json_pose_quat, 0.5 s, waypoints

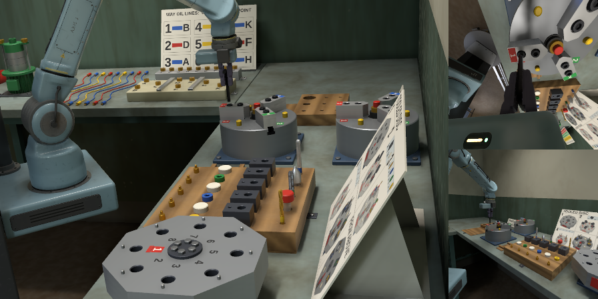R 529 -107 197, 1 0 -100, 83 -56 1, 7. Base. Camera -163 -1643 622, 37 86 -35, 90 -42 -9
{"arm": {"position": [0.529, -0.107, 0.197], "rotation": [0.004, 0.882, 0.471, 0.002], "gripper": 0.007}, "base": [0.000, 0.000, 0.000]}

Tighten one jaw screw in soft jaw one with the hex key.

{"arm": {"position": [0.535, -0.103, 0.197], "rotation": [0.005, 0.522, 0.853, -0.001], "gripper": 0.000}}
